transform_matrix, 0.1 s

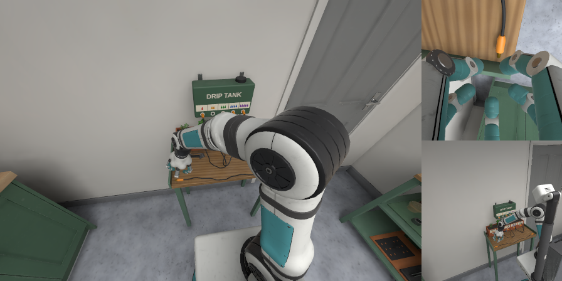R 475 277 126, 19 20 -96, -65 76 4, 41, tips 0 -29 147, 27 -9 146, 16 23 146, -17 23 146, -27 -9 146. Base. Camera 23 176 732, 72 -10 -68, -14 -99 0
matrix: -0.738 -0.649 0.186 0.475 -0.617 0.760 0.205 0.277 -0.274 0.036 -0.961 0.126; gripper: 0.041; thumb: 0.000 -0.029 0.147; index: 0.027 -0.009 0.146; middle: 0.016 0.023 0.146; ring: -0.017 0.023 0.146; little: -0.027 -0.009 0.146
base: 0.000 0.000 0.000

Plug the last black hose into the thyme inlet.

matrix: -0.696 -0.713 0.082 0.479 -0.701 0.700 0.133 0.275 -0.152 0.035 -0.988 0.093; thumb: 0.000 -0.029 0.146; ring: -0.017 0.023 0.147
